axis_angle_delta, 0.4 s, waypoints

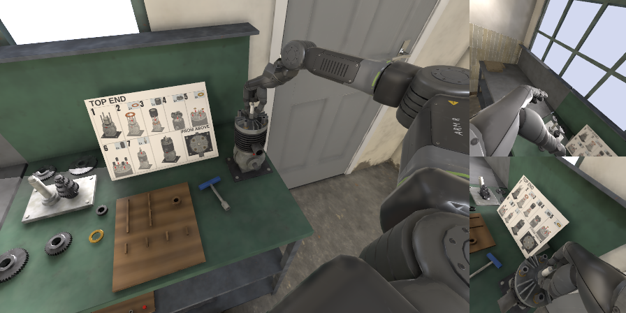R 536 -432 1059, -4 15 -99, 97 25 0, 7, tips 17 30 124, 16 59 126, 6 45 62, -10 43 56, -22 42 50. L 281 351 1432, 71 -55 -43, -63 -78 -3, 96, tips 15 12 123, 21 -106 124, 4 -106 125, -13 -107 122, -28 -104 102. Base. Head -34 45. Camera 57 -45 1471, 58 -39 -71, -55 -83 0

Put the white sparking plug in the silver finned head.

right position: 0.0 0.1 -0.4; rotation: -0.20 0.98 0.05 0.6; gripper: 0.0; thumb: 0.2 2.9 -1.1; index: 0.6 -2.9 -1.3; middle: 0.0 0.0 0.0; ring: 0.0 0.0 0.0; little: 0.0 0.0 0.0
left position: -0.1 0.0 0.0
base: 0.0 0.0 0.0
head: 0.1 0.0
